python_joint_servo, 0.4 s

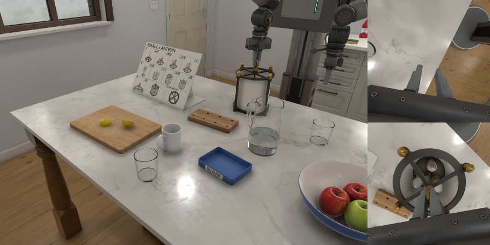R joints 102 -3 -114 74 -70 18 118, 564 -25 234, 0 -1 -100, -76 65 0, 7. L joints 102 40 -120 118 -66 -2 -97, 446 281 183, -1 0 -100, -99 -13 1, 28. Torso joints 932. Base. Camera 1782 544 622, -67 -57 -48, -65 76 0
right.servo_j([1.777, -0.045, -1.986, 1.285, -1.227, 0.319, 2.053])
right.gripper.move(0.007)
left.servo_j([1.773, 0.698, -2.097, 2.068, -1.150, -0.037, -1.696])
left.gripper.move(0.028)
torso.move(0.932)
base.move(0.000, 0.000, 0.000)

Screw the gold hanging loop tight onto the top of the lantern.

right.servo_j([1.740, -0.046, -1.914, 1.241, -1.295, 0.280, 2.865])
right.gripper.move(0.000)
left.servo_j([1.772, 0.697, -2.097, 2.059, -1.149, -0.032, -1.704])
torso.move(0.931)
